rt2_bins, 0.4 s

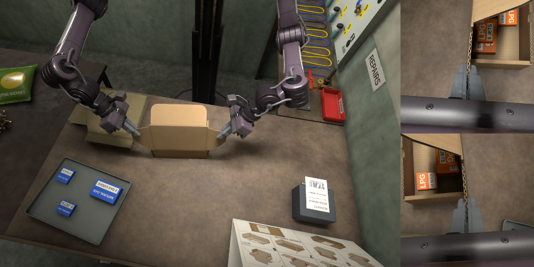R 634 -127 172, 9 60 -80, 97 13 20, 2. L 583 161 172, 27 -54 -80, -96 -18 -20, 2. Base. Camera 968 143 857, -48 -7 -87, -19 98 3

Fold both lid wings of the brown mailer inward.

0 118 128 126 137 131 83 255 119 125 126 117 127 178 255 128 128 128
